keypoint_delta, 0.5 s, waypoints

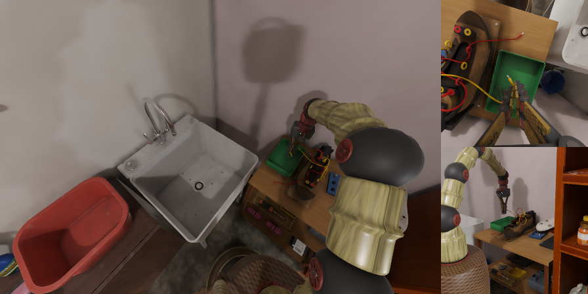R 384 708 496, -1 100 -3, -94 1 35, 1. Base. Head 39 54. Camera 841, 0 81 58, 100 0 0

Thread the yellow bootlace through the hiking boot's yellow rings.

R516495470517497489527497458 B500500500 E500500
